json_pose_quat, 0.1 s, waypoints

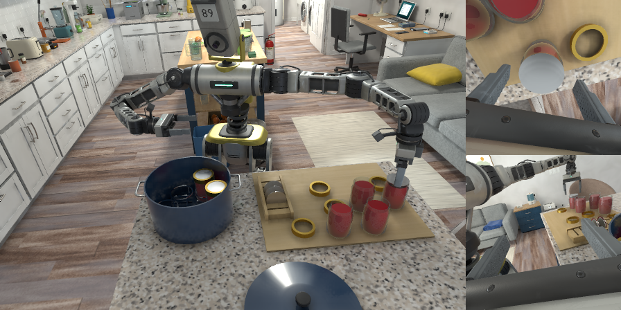R 298 -91 1129, -15 99 0, 99 15 1, 103. L 387 635 1042, 0 0 -100, -98 21 0, 91. Base. Camera 1315 364 1664, -82 -24 -53, -24 97 -7
{"right": {"position": [0.298, -0.091, 1.129], "rotation": [0.534, -0.457, -0.538, -0.466], "gripper": 0.103}, "left": {"position": [0.387, 0.635, 1.042], "rotation": [0.000, 0.628, -0.778, -0.003], "gripper": 0.091}, "base": [0.000, 0.000, 0.000]}

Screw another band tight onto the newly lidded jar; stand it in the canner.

{"right": {"position": [0.298, -0.090, 1.129], "rotation": [0.534, -0.458, -0.538, -0.465]}, "left": {"position": [0.382, 0.634, 1.045], "rotation": [-0.002, 0.673, -0.740, -0.002], "gripper": 0.090}}
